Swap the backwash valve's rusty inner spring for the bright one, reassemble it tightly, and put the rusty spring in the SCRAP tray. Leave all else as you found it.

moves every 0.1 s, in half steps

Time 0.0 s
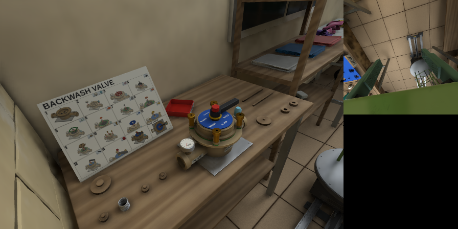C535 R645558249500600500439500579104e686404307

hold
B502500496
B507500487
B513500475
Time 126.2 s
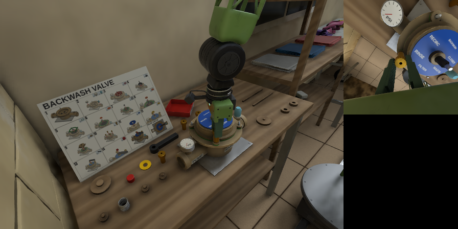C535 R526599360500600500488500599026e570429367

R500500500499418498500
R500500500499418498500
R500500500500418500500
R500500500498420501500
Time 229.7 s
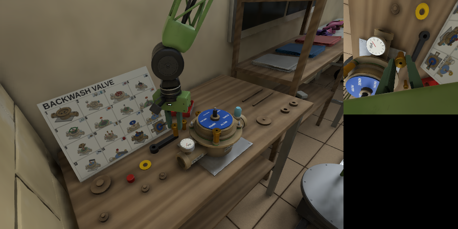C535 R495601376500600500404500528026e560445379

R567436544500426500500
R568440548499426498500
R569446550499424498500
R573450550502424499500
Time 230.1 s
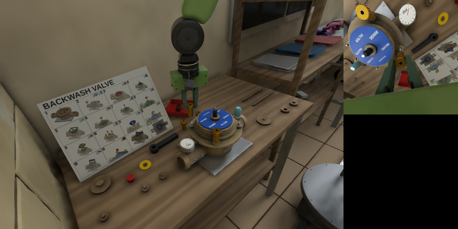C535 R510588386500600500404500472026e569428387

R575456554502426499500
R575470554499428498500
R572486551499428498500
R561506542500426500500
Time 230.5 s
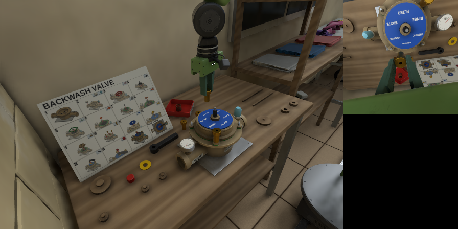C535 R526583397500600500433499426026e577417395

R548528533502426499500
R530548522502434499500
R516556510500446500500
R506542504500468500500
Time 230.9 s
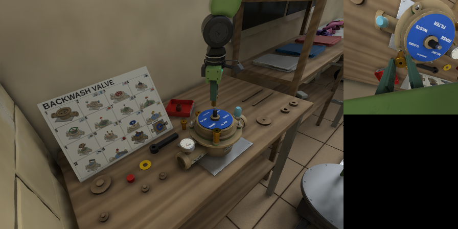C535 R532593401500600500472500404026e574421399

R502520504500488500500
R500506500
hold
R500500500
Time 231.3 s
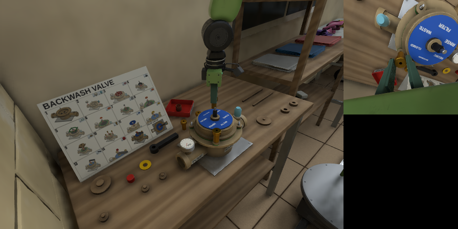C535 R532595401500600500475500403026e573423399

hold
hold
R500502500
R500506500
R500510500
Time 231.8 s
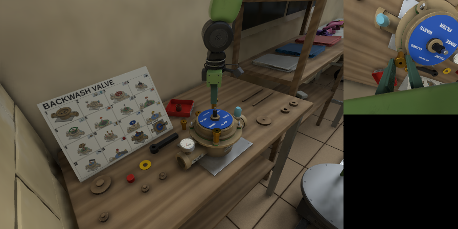C535 R532596401500600500475500403026e572424399

R500510500
R500514500
R500518500
R500514500500500500504
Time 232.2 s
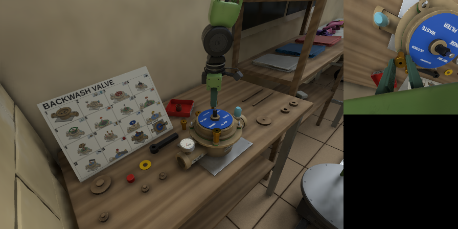C535 R532599402500600500475500403026e570426399

hold
hold
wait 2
R500502500500534500500
R500502500500568500500
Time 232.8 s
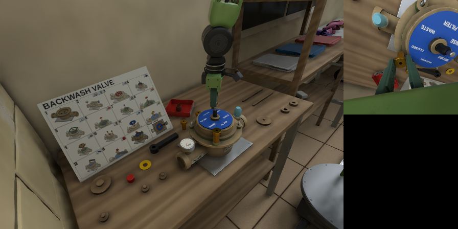C535 R532599402500600500465500406026e570427399

R500502500500582500500
R500502500500582500500
R500502500500582500500
R500502500500584500500
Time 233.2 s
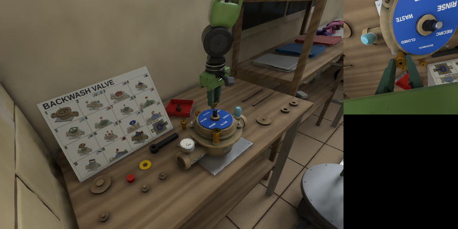C535 R532599402500600500418500443026e570427399

R500502500500584500500
R500502500500582500500
R500502500500582500500
R500502500500584500500
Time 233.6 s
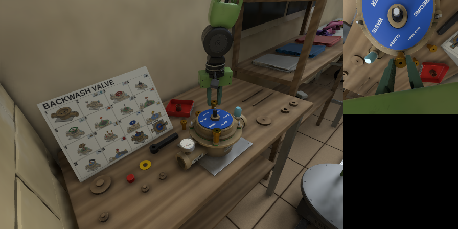C535 R532599402500600500400500502026e570427399

R500502500500584500500
R500502500500582500500
R500502500500582500500
R500502500500582500500
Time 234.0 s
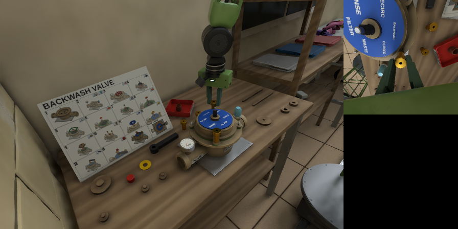C535 R532599402500600500420500560026e570427399

R500502500500584500500
R500502500500584500500
R500502500500582500500
R500502500500582500500
